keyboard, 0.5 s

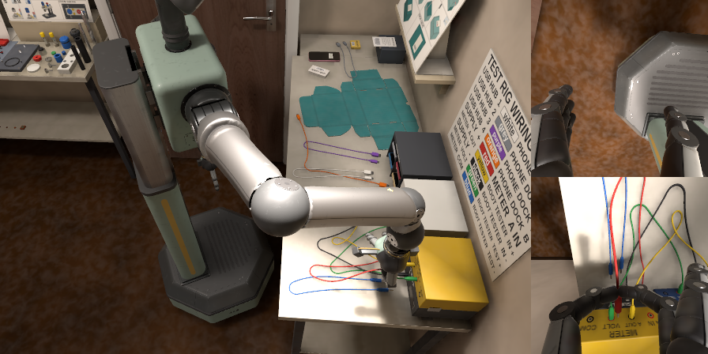R 289 954 433, 3 100 9, -4 -9 100, 0, tips 0 -10 128, 23 95 135, 0 5 131, -23 95 136. L -287 1421 1127, -1 100 0, 36 0 -93, 126, tips 0 76 145, 23 -74 147, 0 -74 147, -23 -74 147. Base. Camera 1891, -2 79 62, 100 2 0

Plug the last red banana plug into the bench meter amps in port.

R> d18 f15 w64 k1 e2 j1 index 0 -2 1 ring 0 -3 2
